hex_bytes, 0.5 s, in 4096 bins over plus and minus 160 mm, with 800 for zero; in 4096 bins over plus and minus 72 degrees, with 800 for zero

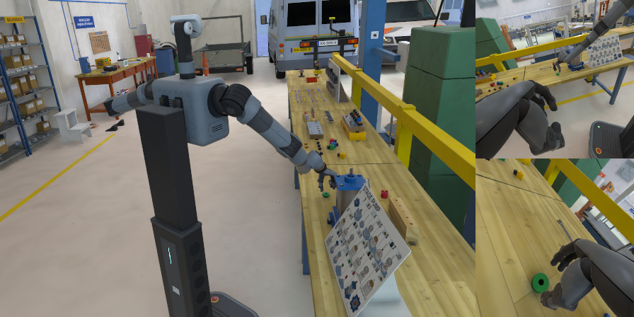R 411 875 1645, 0 100 0, 91 0 41, 51, tips 17 13 123, 27 81 125, 6 80 124, -13 40 67. L -314 540 1862, -1 90 -43, -100 0 2, 10, tips 18 -28 108, 26 -65 109, 6 -44 74, -13 -40 67. Base. Camera 933, -3 38 92, 100 7 0

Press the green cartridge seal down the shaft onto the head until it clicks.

8668029828008008008567FF8388007FF7D57FF8007D17FF800800800800800800800800800E4E800800800800800800800800800800800800800800800
